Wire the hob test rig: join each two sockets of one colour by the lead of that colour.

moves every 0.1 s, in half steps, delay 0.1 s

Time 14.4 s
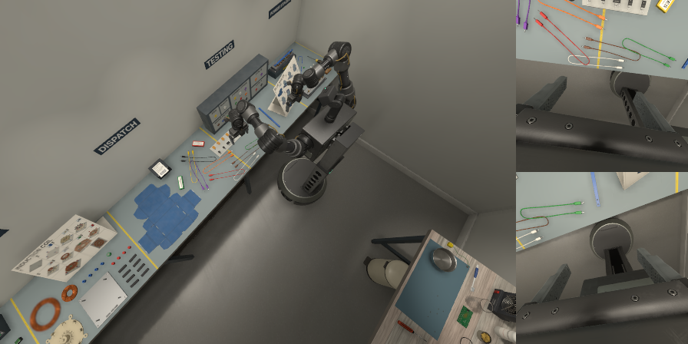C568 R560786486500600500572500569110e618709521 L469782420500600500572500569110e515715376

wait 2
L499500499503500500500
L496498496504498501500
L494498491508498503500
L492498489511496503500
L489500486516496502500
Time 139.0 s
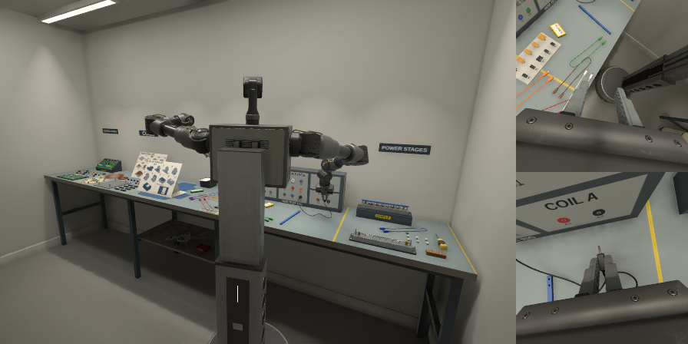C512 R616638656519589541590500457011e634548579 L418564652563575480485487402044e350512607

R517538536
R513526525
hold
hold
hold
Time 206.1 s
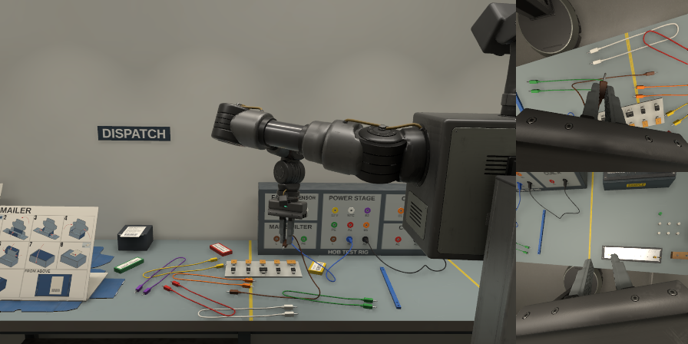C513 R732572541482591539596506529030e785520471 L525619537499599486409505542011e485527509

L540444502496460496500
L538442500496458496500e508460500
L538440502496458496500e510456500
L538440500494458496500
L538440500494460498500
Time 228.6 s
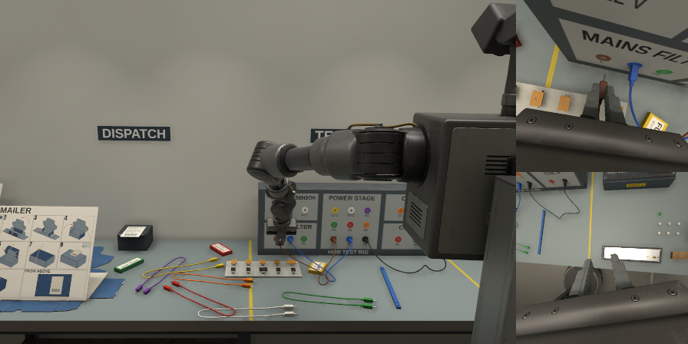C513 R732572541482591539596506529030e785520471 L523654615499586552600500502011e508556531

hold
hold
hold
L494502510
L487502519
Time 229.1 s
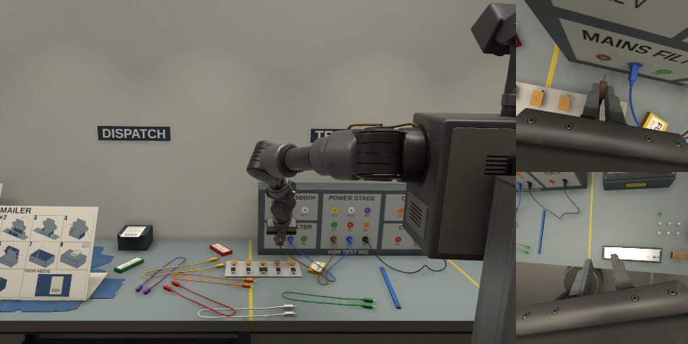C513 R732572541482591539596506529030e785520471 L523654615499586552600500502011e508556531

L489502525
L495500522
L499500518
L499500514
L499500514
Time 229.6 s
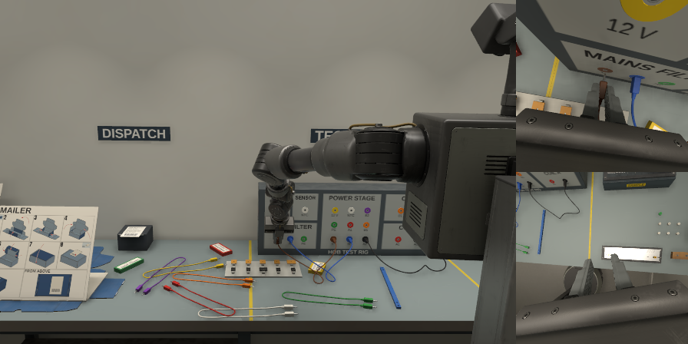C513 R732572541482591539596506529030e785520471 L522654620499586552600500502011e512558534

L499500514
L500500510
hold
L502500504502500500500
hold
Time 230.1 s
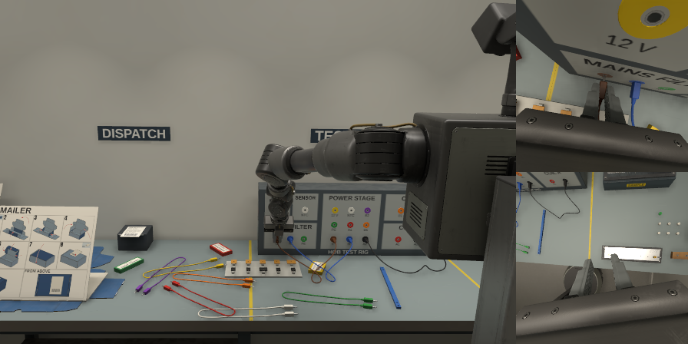C513 R732572541482590539596506529030e785520471 L521654622498586551600501502011e514559535

hold
hold
L501500514502500500500
L501500522504500500500
L501500528506500500500
L501500530506500500500
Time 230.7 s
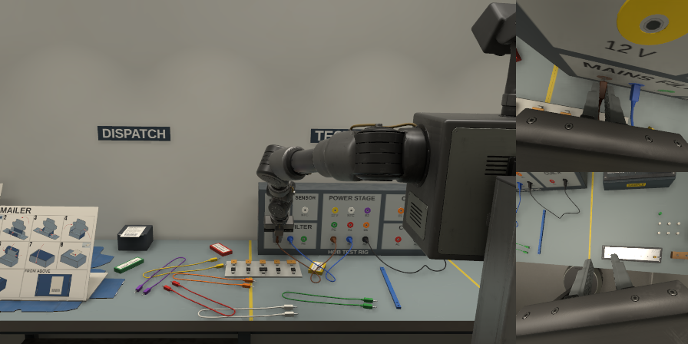C513 R732572541482590539596506529030e785520471 L521654623498585552600501502011e515560535

L499500530
L499500526
L500500510502500500500e500494504
L500498500498500500500e496486502
L502498494
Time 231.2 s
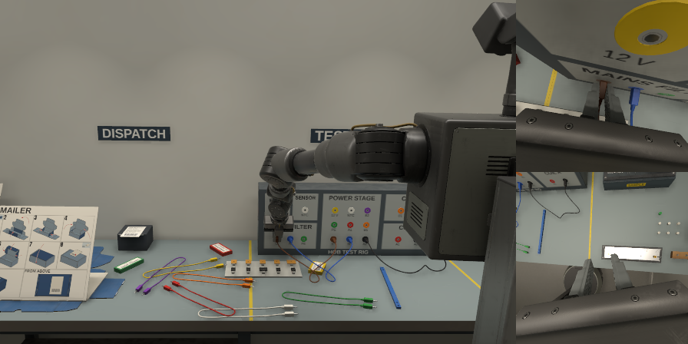C513 R732572540482590539596506529030e785520471 L521654625498585553600501502011e517561536

L502498492498500498500
L504500492
L502500492
R500500498 L502500500500500500500
L500498508502500500500
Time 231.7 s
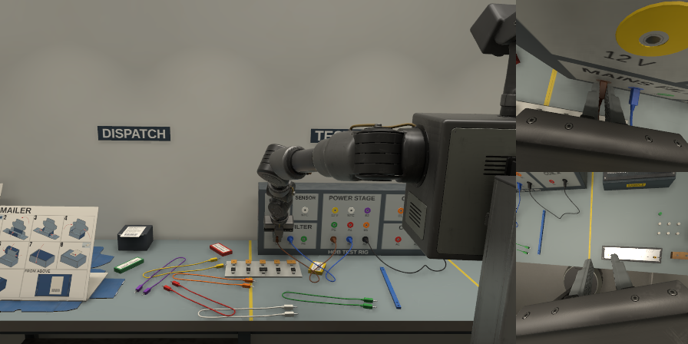C513 R732572541482591539596506529030e785520471 L521654625499585553600500503011e516559536

L501498514
L499500516504500500500
R500500502 L501500518
hold
hold
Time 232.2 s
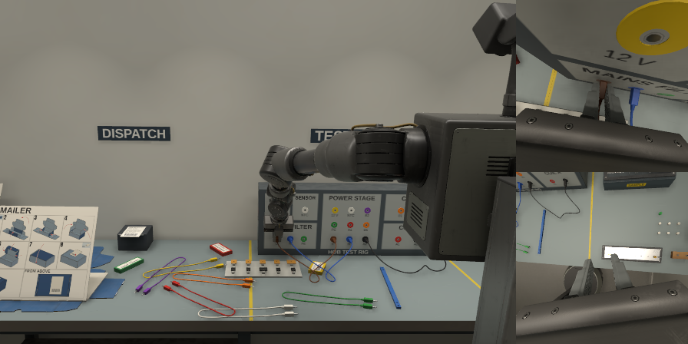C513 R732572540482590539596506529030e785520472 L521654625499585553600500502011e517560536

L499498516502500500500
hold
hold
L500498508504500500519
L500496500
L502484490
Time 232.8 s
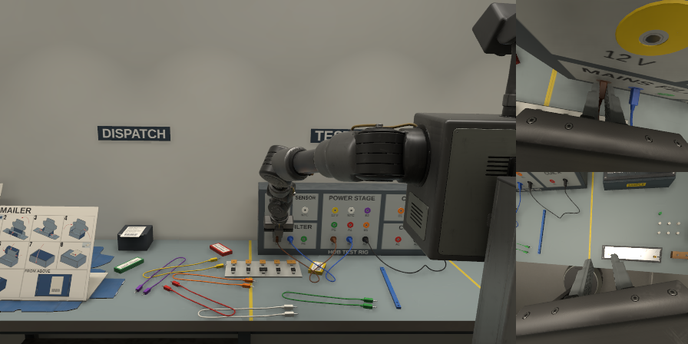C513 R732572540482590539596506529030e785520471 L521654625499585553600500502011e517560536

L501472472500502500500
L498446454498508500500
R498498496 L499432438498518498500e428436461
L505430430496530498500
L513438429494538498500
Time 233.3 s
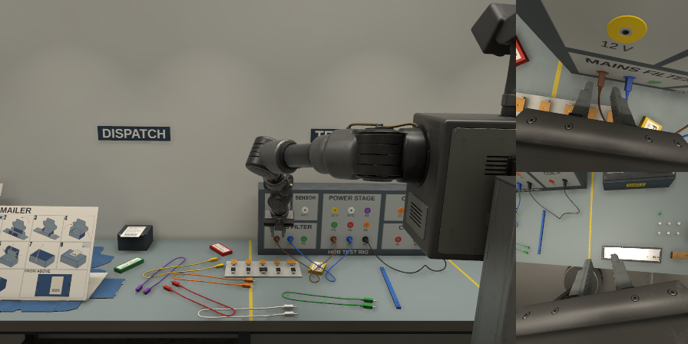C513 R732572541482591539596507529030e785520471 L521645617502584553600500497030e505551530

L527450429494540498500
R502500500 L541460430496542498500
L551476430496542498500
L555486433496542500500
L561496433496542500500e487488487
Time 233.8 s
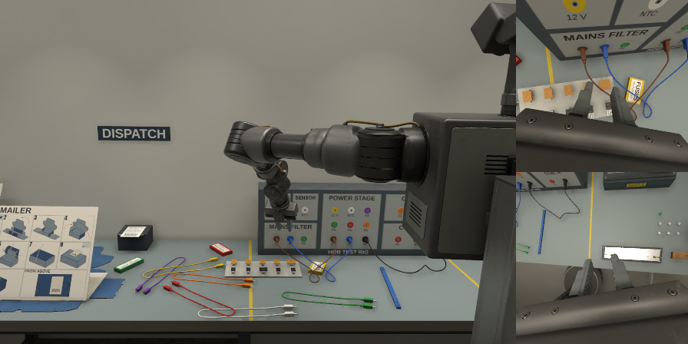C513 R732572541482591539596506529030e785520471 L528633600519586547594498465030e492541519

L563502437496542500500e494486492
L565508437496542500500
L565508439498542500500
L567508439498540500500
L567508437498540500500
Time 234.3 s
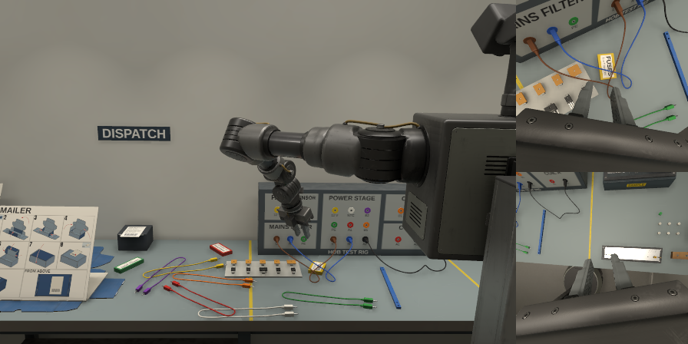C513 R732572541482591539596506529030e785520471 L544634584533587535575498434030e490539517

L565508439500540500500
L565508439500542498500e511500514
L567508439500542498500e511504512
L567506439500542498500e513514513
L565508439500540498500
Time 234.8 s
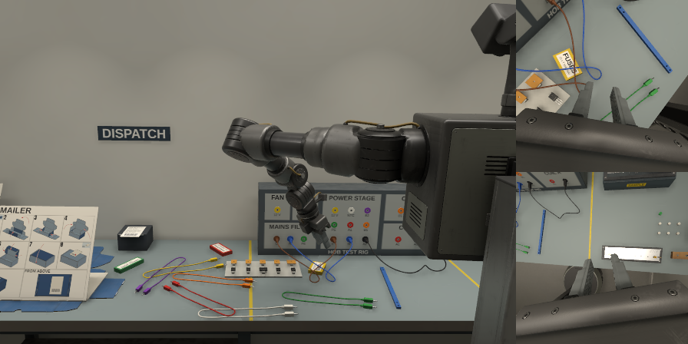C513 R732572541482591539596506529030e785520471 L561636569544587521548498412030e492539519

R500500500 L565508441500540496500
L565512441500540496500
L565516441502542496500
L565524443502542498500
L562534445502540500500
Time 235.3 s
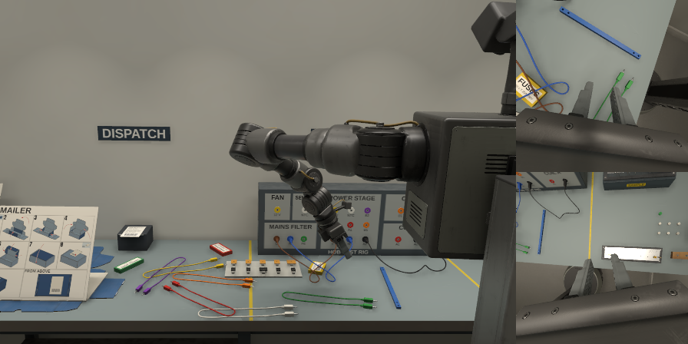C513 R732572541482591539596506529030e785520471 L577638554551586505515497401030e497543524

L550550454502536502500
L540562460502534506500e554534540
L525562473504528506500e550530534
L515548483504520506500
L506528492
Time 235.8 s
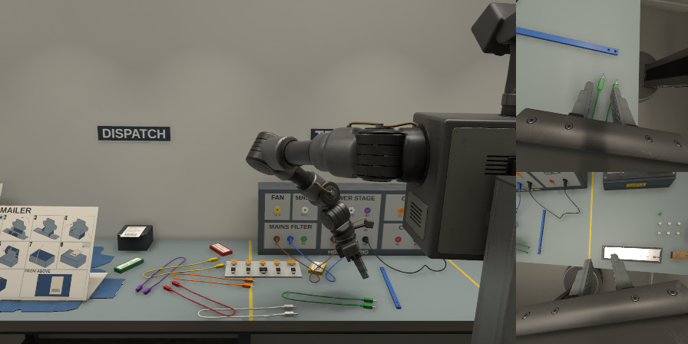C513 R732572541482591539596506529030e785520471 L589651543548587492484499401030e509551533

hold
hold
hold
hold
hold
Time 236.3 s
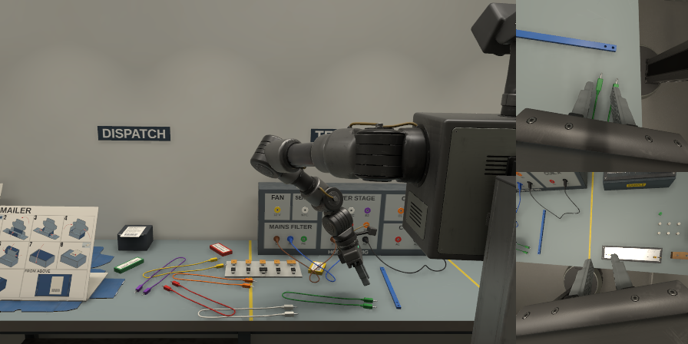C513 R732572541482591539596506529030e785520471 L589654542546588491480500402030e511553534

L502512500
L504526500
L508544498500502502500
L510552500
L508552500
L506546500e508546490
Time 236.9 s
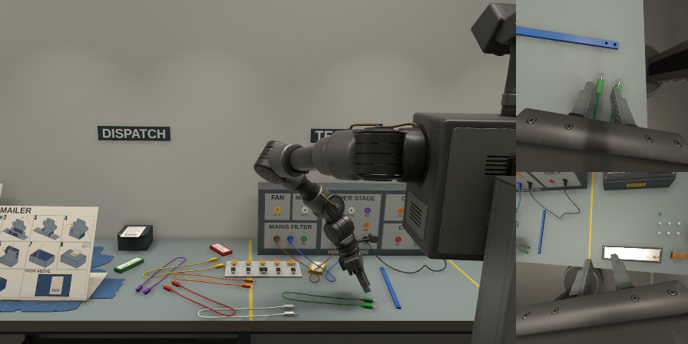C513 R732572541482591539596506529030e785520471 L591662542545589490479500402030e514558535

L504536498
L502528498
L500516500
L500506500
hold
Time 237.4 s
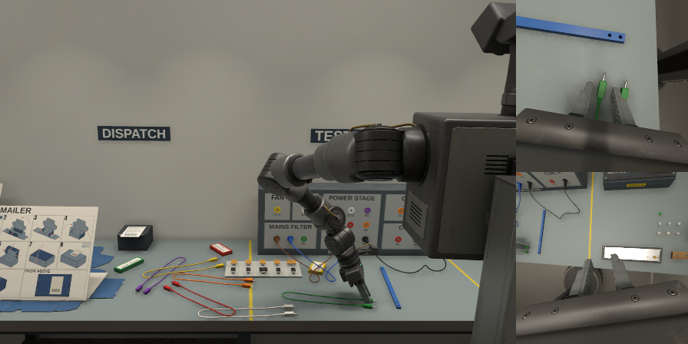C513 R732572541482591539596506529030e785520471 L592670542545589490479500402030e516566534

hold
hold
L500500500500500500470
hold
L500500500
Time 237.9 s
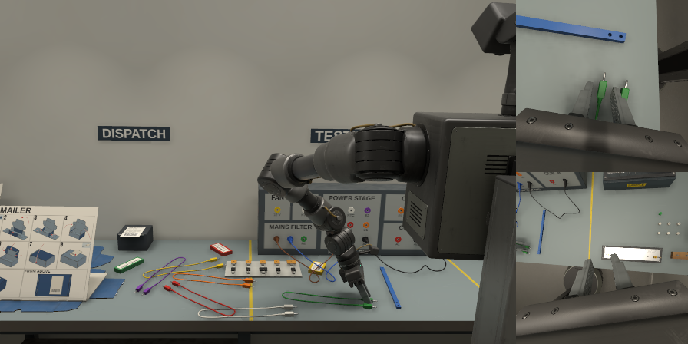C513 R732572541482591539596506529030e785520471 L592670542545589490479500402026e516566534

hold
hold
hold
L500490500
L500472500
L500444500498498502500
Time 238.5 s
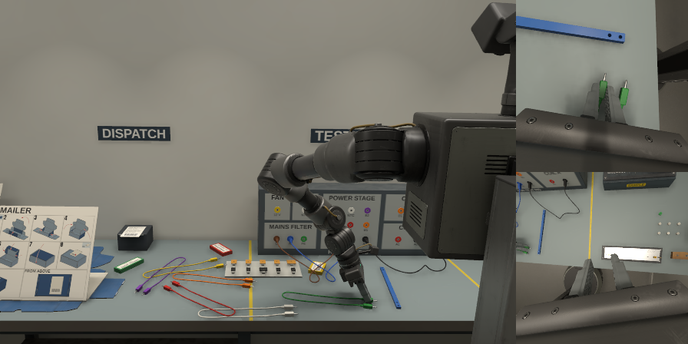C513 R732572541482591539596506529030e785520471 L592669542545589490479500402011e516566534

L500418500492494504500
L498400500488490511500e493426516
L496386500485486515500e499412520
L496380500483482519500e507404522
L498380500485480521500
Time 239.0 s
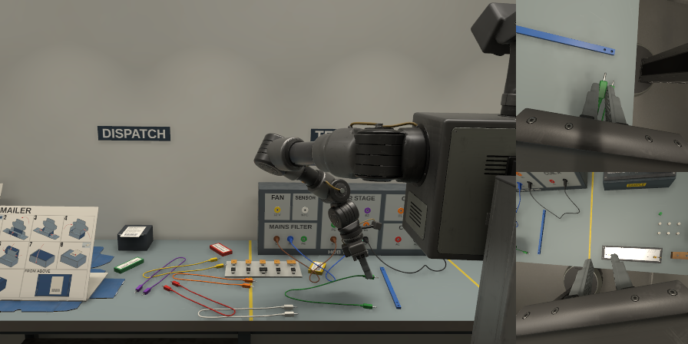C513 R732572541482591539596506529030e785520471 L591647542540591487487491401011e513552536

L498380500487480523500
L498380500489478523500
L498382500491476524500e529400511
L502382500493474526500e541394510
L504380502495472526500e544390504
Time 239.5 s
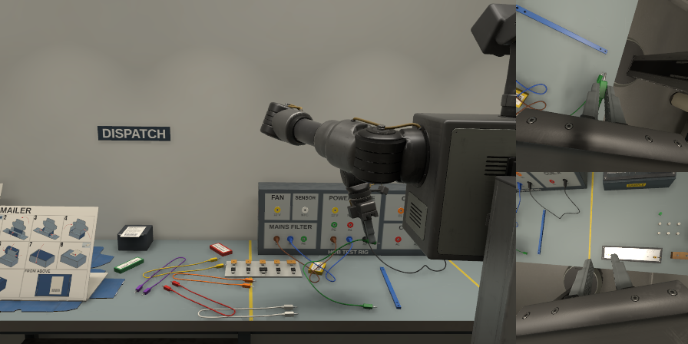C513 R732572541482591539596506529030e785520471 L590618542525596485509482402011e517529539

L508380504497472526500
L510382504499470526500
L512386503503468526500
L514392503503466524500
L516396505505464522500e555408477
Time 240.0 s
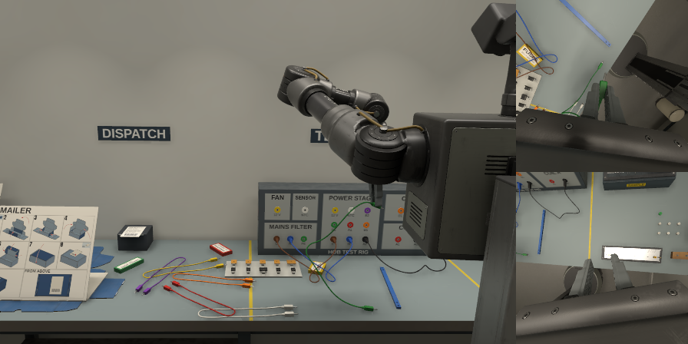C513 R732572541482591539596506529030e785520471 L593589543507599489538487408011e528503539

L520398505505462520500e558396463
L522400505507464518500e560396455
L526402501507464516500e562400447
L534398498509464514500e562410445
L544398494508466510500e564422445
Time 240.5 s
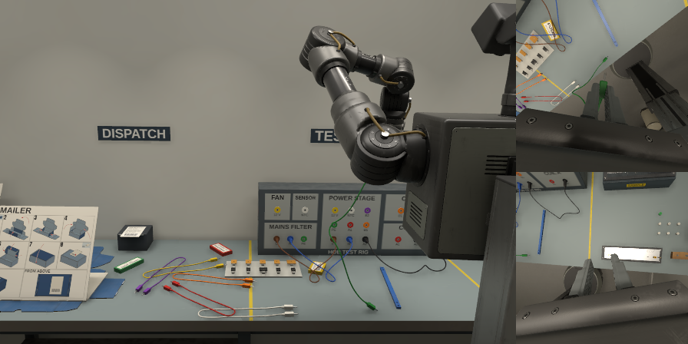C513 R732572541482591539596506529030e785520472 L598563544494600495566500425011e543479530

L556402489508470506500e565428439
L562400491510470502500e563432437
L558400499512470497500e555444441
L557398513514466493500e550456448
L557404527516466491500
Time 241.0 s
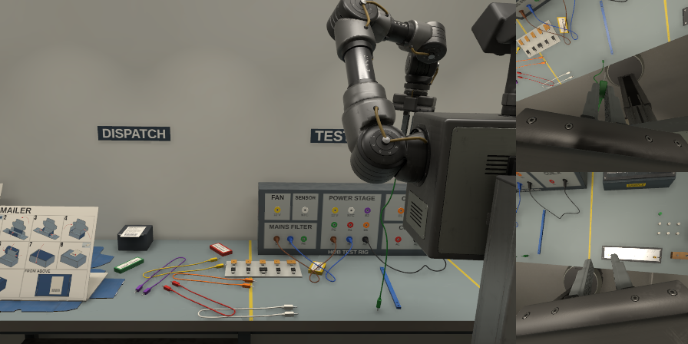C513 R732572541482591539596506529030e785520472 L612538543492600501583507445011e558461515

L570416539518468489500
L586432546517472487500
L600450549515476485500
L608468549513482483500
L612488549511488481500
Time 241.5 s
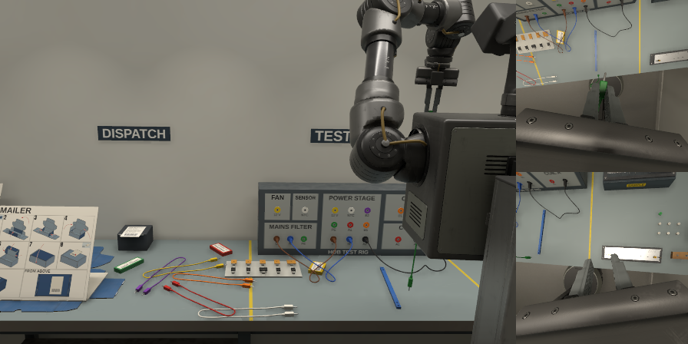C513 R732572541482591539596506529030e785520472 L632520553501599514595504469011e576457507

L612506547507492480500
L596536542497496480500e560544535
L570568533487500485500e539556554
L539584522484502493500
L513582511484502499500
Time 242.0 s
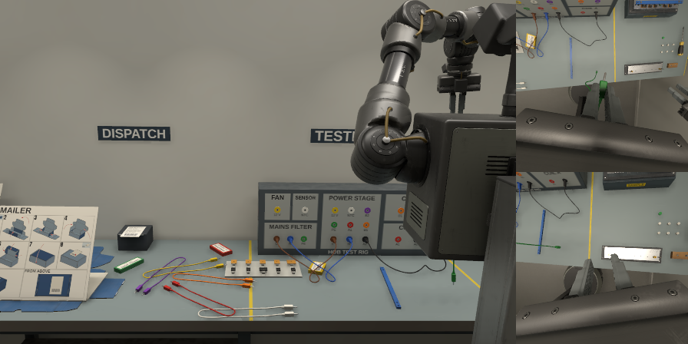C513 R732572541482590539596506529030e785520471 L655528562513598512596490474011e593466514

L496562504488500501500
L490542498492500502500
L490532496494500504500
L490528496494500504500
L490530498494500504500
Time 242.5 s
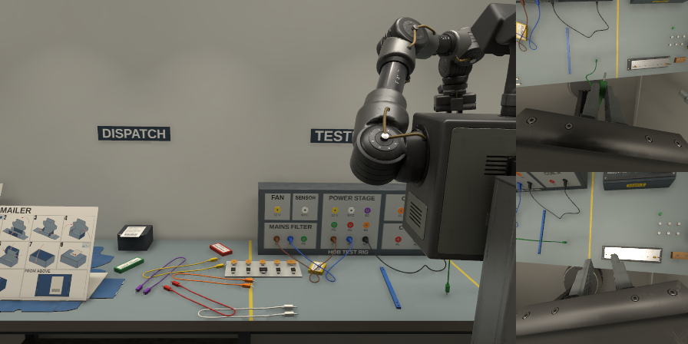C513 R732572541482591539596506529030e785520471 L654541563512599504596490475011e594474523

L488532503494500504500
L478542503492500506500
L462554504490500510500
L442566505489498513500
L426576505489498513500e462528536
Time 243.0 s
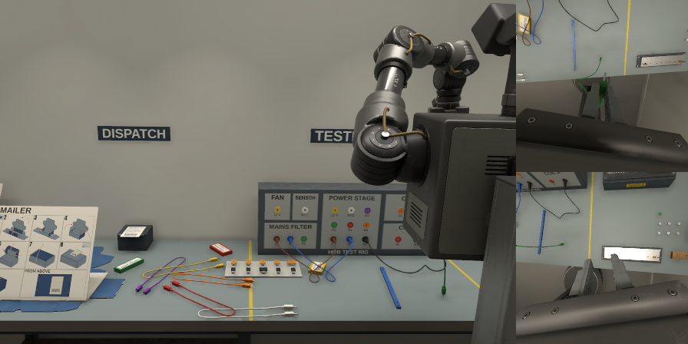C513 R732572541482591539596506529030e785520471 L649551564505600497597494475011e593479527

L416582506488498511500e448530540
L410584508488496509500e440534543
L408584510490496506500e432540543
L410582510492496504500e428542539
L412582510e424544536
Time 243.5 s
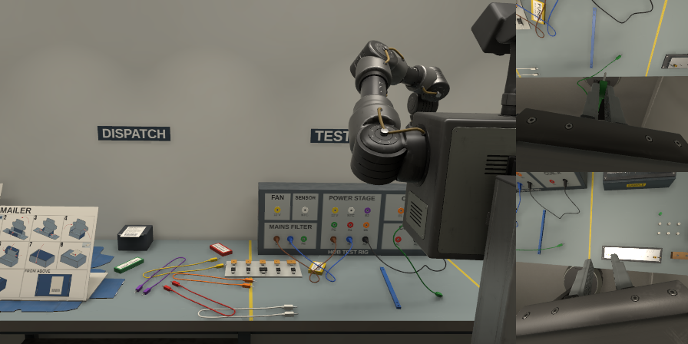C513 R732572541482591539596506529030e785520471 L628572566498599488598499478011e580487537

L412582512500496500500e419544530
L415584514504496498500e417546526
L417584520508494498500e419548522
L419584530514492497500e417564522
L424584540520490497500e421566518
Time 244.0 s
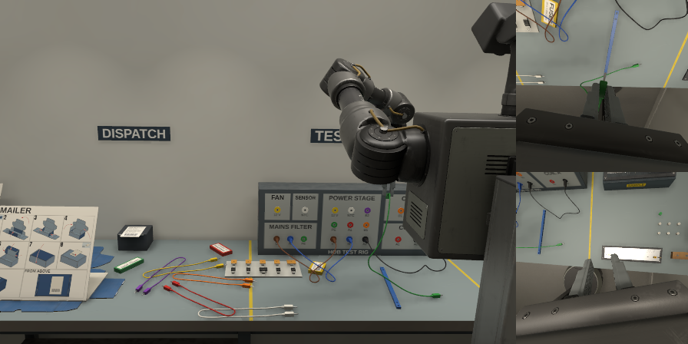C513 R732572541482590539596506529030e785520471 L607593570499599490598499482011e560499544

L430584551526490497500
L439584565532488497500
L449582572536486496500e444578509
L454578578538486496500e446588506
L456572580540486498500e450590502
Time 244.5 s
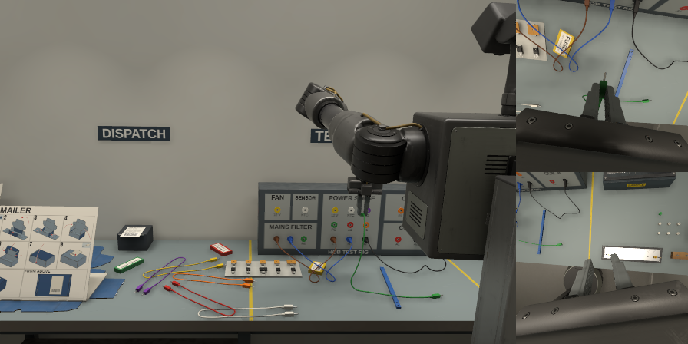C513 R732572541482591539596506529030e785520471 L591614584502599514600499492011e544515548

L460564578540488498500e462580500
L465558574536490500500e476570499
L471554569532492501500e488558503
L479552565524494501500e502548502
L489548559516496501500
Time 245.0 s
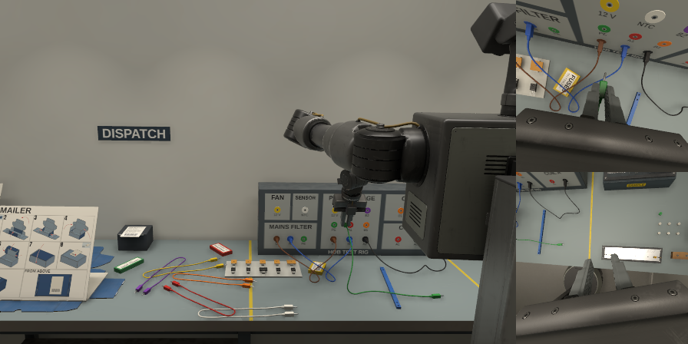C513 R732572541482591539596506529030e785520471 L582630602500591542600500501011e535534548

L496542552
L500536546504500500500
L501526532
hold
hold
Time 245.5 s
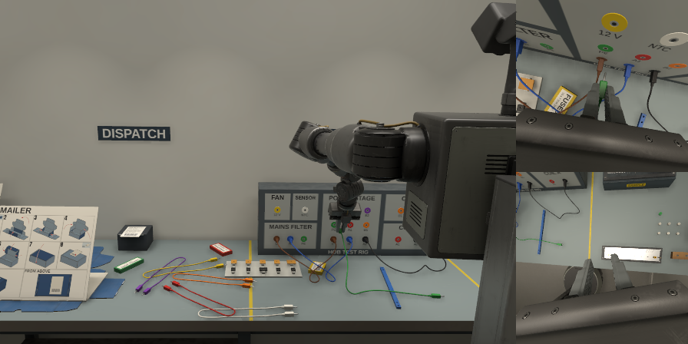C513 R732572541482591539596506529030e785520471 L581639613499588547600500502011e540543549

hold
L500498500
hold
hold
hold
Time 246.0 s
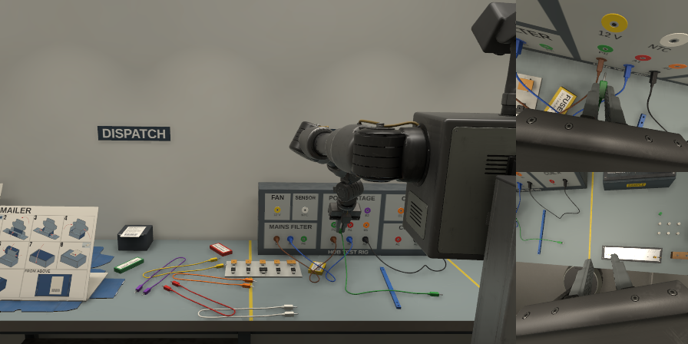C513 R732572541482591539596506529030e785520471 L581639613499588547600500502011e540544549

L497500512
L491500524
L489500533
L492500534
L495500530
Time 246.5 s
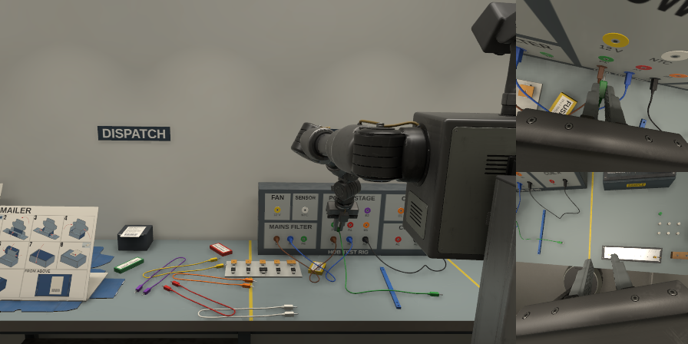C513 R732572541482591539596506529030e785520471 L579639618499588547600500502011e541544549

L497500522
L499500516
L499498514500500500500
L501498514
L501498516
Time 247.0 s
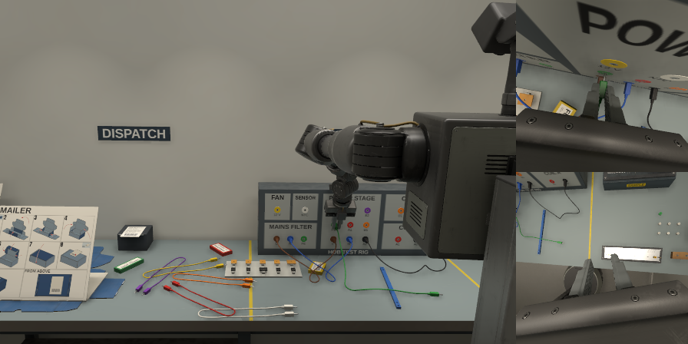C513 R732572541482591539596506529030e785520471 L579639623499589546600500502011e545546550

hold
hold
hold
hold
L501498514
L501498524506500500500
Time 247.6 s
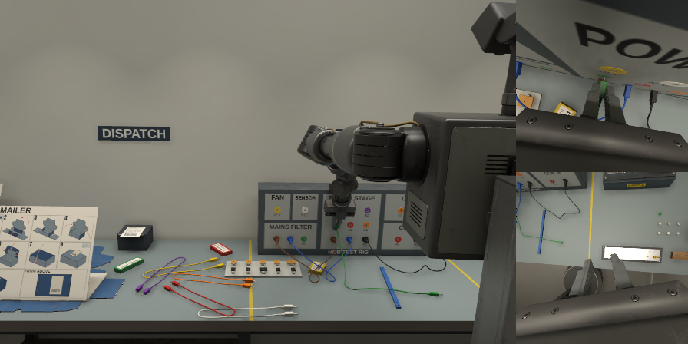C513 R732572541482591539596506529030e785520471 L579639624499589546600500502011e546546550

L501500532508500500500e518500503
L502500536e518502503
L500498536508500500500
hold
L501500520506500500500
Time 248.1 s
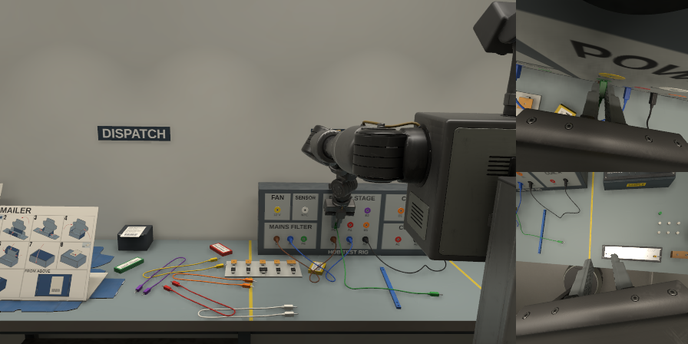C513 R732571540482590539596506529030e785520471 L579639626498589546600501502011e549547550

L500500510502500498500
L500500504
L502500500
hold
hold
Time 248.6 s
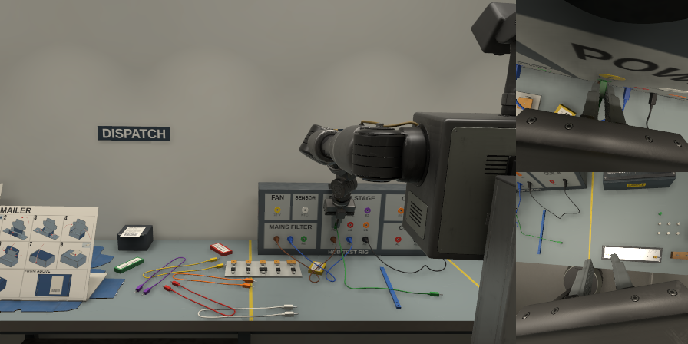C513 R732572541482591539596506529030e785520471 L579639626499589546600500502011e548546550

L502500510504500500500
L503500518
L501500524506500500500
L501500526
hold
